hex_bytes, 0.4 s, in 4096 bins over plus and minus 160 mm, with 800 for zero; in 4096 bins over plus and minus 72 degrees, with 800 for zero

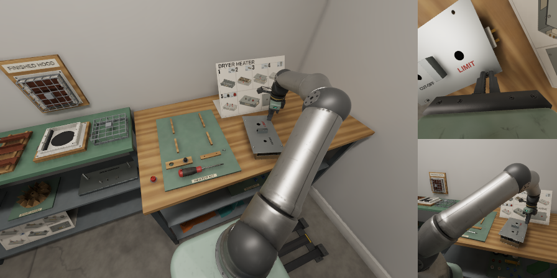R 328 575 679, -1 100 0, 30 0 95, 7. Camera 641, 0 74 67, 100 0 0

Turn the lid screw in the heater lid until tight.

7FF7FC8017FC7F6CEFF52
